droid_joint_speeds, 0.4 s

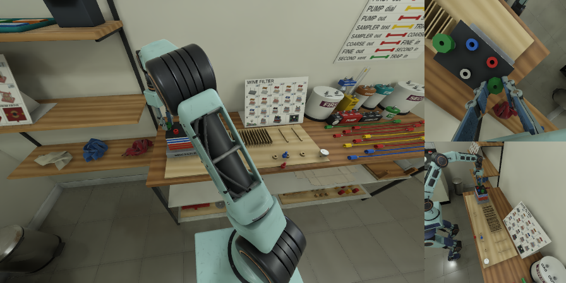R joints -36 40 -17 67 11 75 143, 564 268 197, 0 0 -100, -84 54 0, 34. Torso joints 353. Base. Camera -1 124 639, 68 -9 -73, -14 -99 0

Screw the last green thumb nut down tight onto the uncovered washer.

[0.00, -0.01, 0.00, 0.01, 0.00, -0.01, 0.00, 0.68, 0.000, 0.000, 0.000, 0.000]
